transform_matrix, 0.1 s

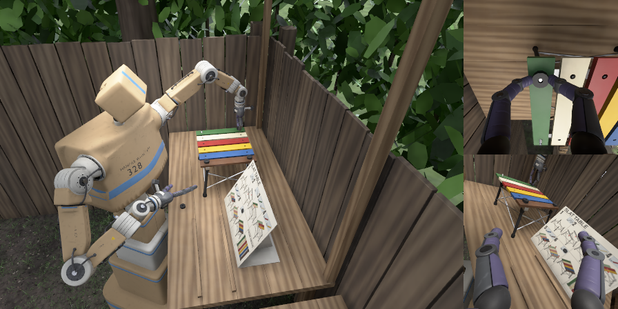R 275 2 292, 23 95 -22, 91 -13 39, 126, tips 0 -74 146, 0 74 147. L 313 654 236, 0 0 -100, 54 -84 0, 22, tips 0 19 145, 0 -19 146. Base. Camera 790 -780 1151, -27 75 -60, 94 35 1
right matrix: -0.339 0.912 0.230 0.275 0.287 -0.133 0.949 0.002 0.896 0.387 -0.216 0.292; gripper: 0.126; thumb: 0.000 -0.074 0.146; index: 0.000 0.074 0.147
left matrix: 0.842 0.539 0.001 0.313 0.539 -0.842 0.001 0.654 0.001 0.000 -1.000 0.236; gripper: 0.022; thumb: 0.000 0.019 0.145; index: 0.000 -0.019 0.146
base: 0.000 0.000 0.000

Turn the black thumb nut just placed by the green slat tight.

right matrix: -0.339 0.912 0.230 0.274 0.287 -0.133 0.949 0.002 0.896 0.388 -0.216 0.292
left matrix: 0.840 0.542 0.001 0.312 0.542 -0.840 0.000 0.655 0.001 0.000 -1.000 0.236; gripper: 0.019; thumb: 0.000 0.020 0.145; index: 0.000 -0.020 0.146
